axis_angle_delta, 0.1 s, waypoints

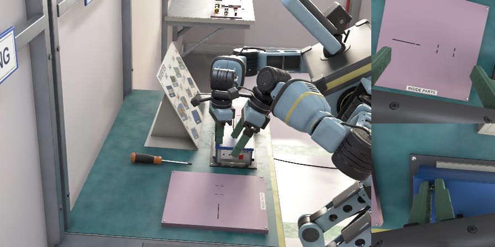R 484 88 68, 1 0 -100, 31 -95 1, 7. L 436 346 186, 43 0 -90, 0 -100 0, 110. Base. Camera 482 1750 877, 6 -91 -41, -100 -8 3

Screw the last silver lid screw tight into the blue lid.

right position: -0.1 -0.1 0.0; rotation: -0.01 0.01 -1.00 29.5; gripper: 0.0
left position: 0.0 0.0 0.0; rotation: 0.07 -0.99 0.10 0.5
base: 0.0 0.0 0.0
